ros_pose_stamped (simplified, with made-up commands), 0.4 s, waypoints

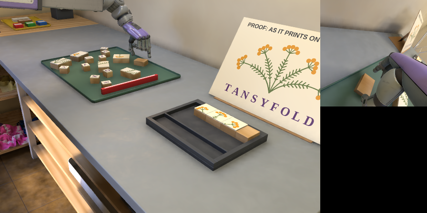R 795 154 51, 1 0 -100, 47 -88 0, 36, tips 15 10 122, 16 86 123, 6 36 87, -9 31 78, -19 32 70. Base. Camera 99 -868 443, 55 70 -46, 79 -61 2
pose: {position: {x: 0.7947, y: 0.1538, z: 0.0514}, orientation: {x: 0.970, y: 0.244, z: 0.003, w: 0.000}}
gripper: {position: 0.0360}
thumb: {thumb_x: 0.0149, thumb_y: 0.0099, thumb_z: 0.1219}
index: {index_x: 0.0156, index_y: 0.0856, index_z: 0.1228}
middle: {middle_x: 0.0061, middle_y: 0.0363, middle_z: 0.0868}
ring: {ring_x: -0.0085, ring_y: 0.0315, ring_z: 0.0782}
little: {little_x: -0.0185, little_y: 0.0320, little_z: 0.0701}
base: {forward: 0.0000, left: 0.0000, turn_left: 0.000}

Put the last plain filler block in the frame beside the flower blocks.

pose: {position: {x: 0.7937, y: 0.1539, z: 0.0384}, orientation: {x: 0.970, y: 0.244, z: -0.001, w: -0.002}}
gripper: {position: 0.0357}
thumb: {thumb_x: 0.0148, thumb_y: 0.0095, thumb_z: 0.1221}
index: {index_x: 0.0155, index_y: 0.0861, index_z: 0.1223}
middle: {middle_x: 0.0060, middle_y: 0.0365, middle_z: 0.0869}
little: {little_x: -0.0183, little_y: 0.0323, little_z: 0.0701}
base: {forward: 0.0000, left: -0.0002, turn_left: 0.000}
